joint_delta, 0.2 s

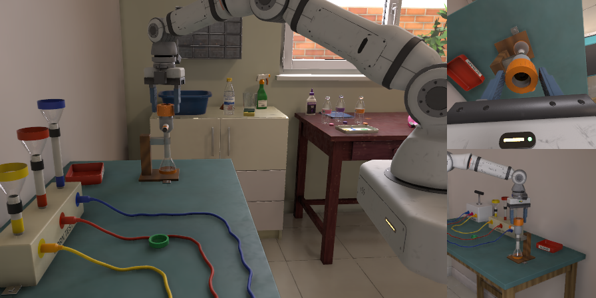R joints 34 57 48 0 75 -116, 658 -407 215, 0 0 -100, -99 15 0, 59. Torso joints 545. Camera 420 706 398, 5 -96 -26, -100 -6 1

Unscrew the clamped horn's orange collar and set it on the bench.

R500501497501502795500
